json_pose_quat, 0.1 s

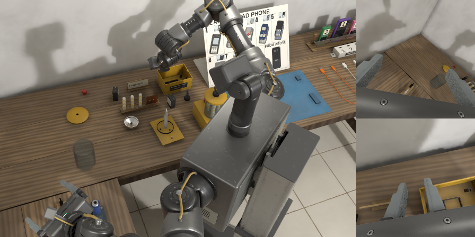R 582 -375 104, 51 -35 -79, -57 -82 0, 30. L 335 471 413, 90 -16 -40, -8 -97 21, 110. Base. Camera -173 770 1405, 31 -56 -77, -84 -55 7
{"right": {"position": [0.582, -0.375, 0.104], "rotation": [0.096, 0.902, -0.284, 0.310], "gripper": 0.030}, "left": {"position": [0.335, 0.471, 0.413], "rotation": [0.110, 0.836, 0.024, 0.537], "gripper": 0.110}, "base": [0.000, 0.000, 0.000]}

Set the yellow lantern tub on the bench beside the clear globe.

{"right": {"rotation": [0.096, 0.902, -0.283, 0.311]}}
